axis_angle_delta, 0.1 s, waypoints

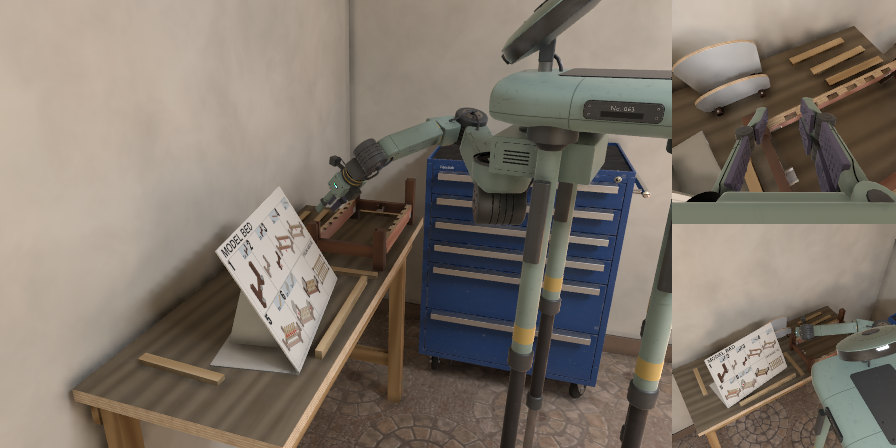R 719 4 164, 68 -17 -71, -23 -97 0, 40. Base. Camera -106 1187 660, 52 -77 -36, -83 -55 -2

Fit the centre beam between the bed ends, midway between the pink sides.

position: -1.1 1.6 0.3; rotation: 0.01 -0.05 1.00 10.0
base: 0.0 0.0 0.0
